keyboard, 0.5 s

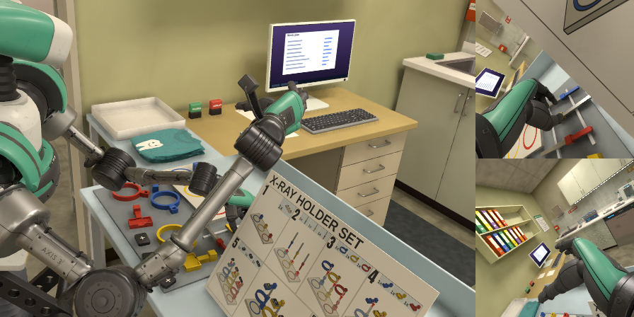R 84 322 923, -32 16 93, 89 -28 36, 96, tips 15 -12 123, 21 106 124, 4 106 125, -13 107 122, -28 104 102. L 67 725 1040, 4 98 20, -86 14 -50, 11, tips 15 -28 125, 15 -65 125, 6 -44 75, -10 -40 66, -22 -39 60. Base. Camera 1614, 3 45 89, 100 -8 0

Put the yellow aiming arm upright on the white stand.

L> d1 f23 w2 q1
